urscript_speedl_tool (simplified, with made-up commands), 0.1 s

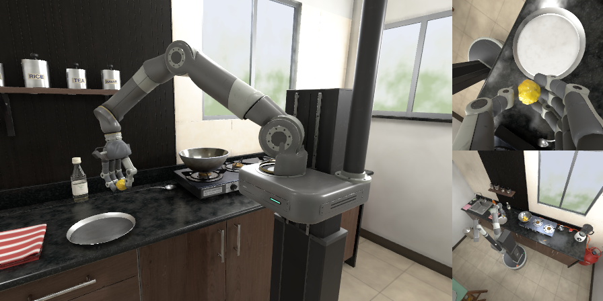R -411 339 925, 16 99 -7, -89 17 42, 34, tips 0 -27 176, 30 21 177, 0 31 179, -30 20 177. Base. Camera 1346, 0 21 98, 100 -1 0

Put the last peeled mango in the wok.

speedl(in_tool([-0.081, -0.050, -0.218, -0.04, 0.04, 0.19]), a=5)
rq_move(223)
set_thumb([0.000, 0.000, 0.000])
set_index([0.000, 0.000, 0.000])
set_middle([0.000, 0.000, 0.000])
set_ring([0.000, 0.000, 0.000])
set_base([0.000, 0.000, 0.00])
